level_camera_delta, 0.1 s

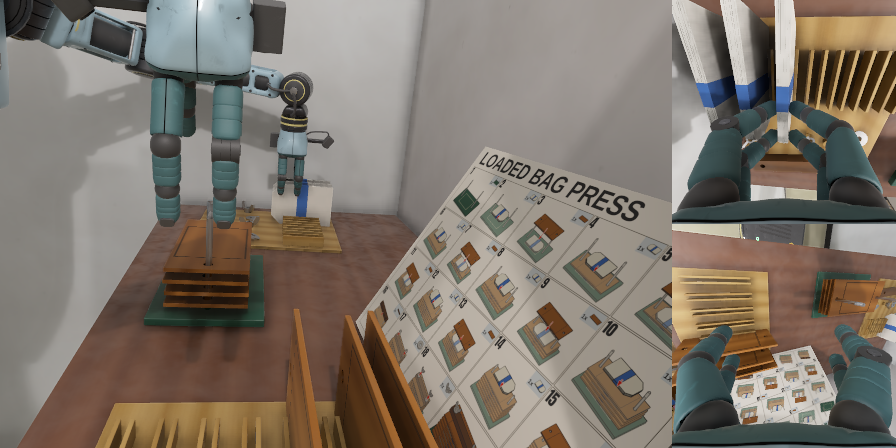R -97 68 386, -7 93 37, -17 -38 91, 107, tips 19 -62 131, 19 61 131, -19 61 131, -19 -61 131. L -85 239 1116, -1 99 11, 11 11 -99, 9, tips 19 12 132, 19 -13 131, -19 -12 132, -19 12 132. Base. Camera 333, 3 27 96, 100 -10 0

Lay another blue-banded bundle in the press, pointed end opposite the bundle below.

R501499502500500500501t500500500i500500500m500501500r500500500 L500500500500500500491t500493497i500510496m500511495r500489495 B500500500
